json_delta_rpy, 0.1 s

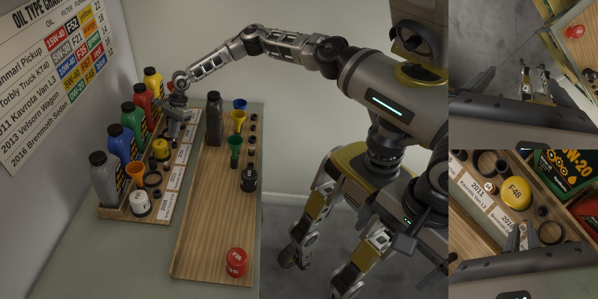R 432 -554 79, 32 14 -94, 39 -92 0, 15. L 333 216 354, 0 0 -100, 0 -100 0, 110. Base. Camera 690 278 812, -36 -62 -69, -86 50 0

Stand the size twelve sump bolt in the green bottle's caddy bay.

{"right": {"position": {"x": -0.8, "y": 0.2, "z": -4.5}, "grip": 0.01}}
